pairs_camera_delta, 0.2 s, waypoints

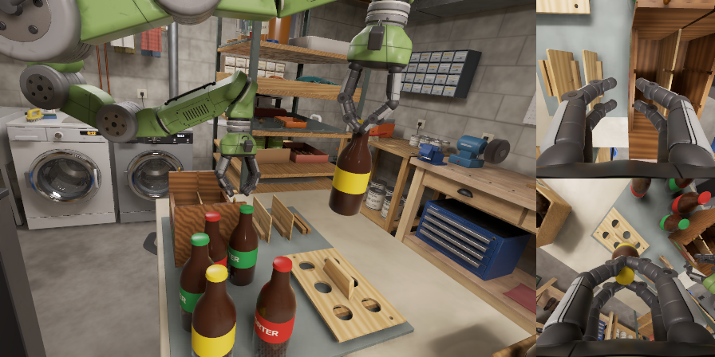R 163 -93 473, -11 93 34, -91 -23 34, 0, tips 20 -4 146, 18 7 146, -18 5 145, -18 -7 145. L -82 29 726, -4 98 21, -93 4 -37, 25, tips 19 21 147, 18 -21 147, -18 -21 147, -18 21 146. Base. Camera 431, 11 -93 -34

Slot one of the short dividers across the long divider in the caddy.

R: position x=+0 y=-2 z=-1 rotation rx=+0.1 ry=+0.0 rz=+0.0 thumb thumb_x=-2 thumb_y=+16 thumb_z=-8 index index_x=+0 index_y=-21 index_z=-11 middle middle_x=+0 middle_y=-19 middle_z=-11 ring ring_x=+0 ring_y=+19 ring_z=-10 | L: position x=+43 y=+9 z=+23 rotation rx=+4.8 ry=-0.6 rz=+1.7 grip=+1 index index_x=+0 index_y=+0 index_z=+0 middle middle_x=+0 middle_y=+0 middle_z=+0 ring ring_x=+0 ring_y=+0 ring_z=+0 | base forward=+0 left=+0 turn_left=+0.0
